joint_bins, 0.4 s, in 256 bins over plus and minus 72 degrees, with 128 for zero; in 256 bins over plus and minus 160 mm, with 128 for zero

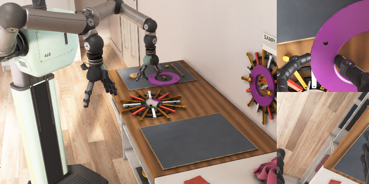R joints 126 20 -115 109 -69 28 87, 480 -74 268, 0 0 -100, 0 100 0, 126, tips 0 -75 145, 23 74 147, 0 74 147, -23 74 147. L joints 78 108 -95 118 -73 -4 -40, 269 553 79, 1 0 -100, 76 65 0, 36, tips 0 28 145, 23 -84 142, 0 -26 146, -23 -86 142. Torso joints 703. Base. Camera 1491 -1001 939, -59 68 -43, 77 63 -4

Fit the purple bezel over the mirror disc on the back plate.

128 128 128 128 128 128 128 255 128 128 128 128 128 128 128 128 128 128 128 128 124 110 134 145 124 121 108 43 128 128 128 128 129 128 128 128 128 128 131 129 128 128 128 128
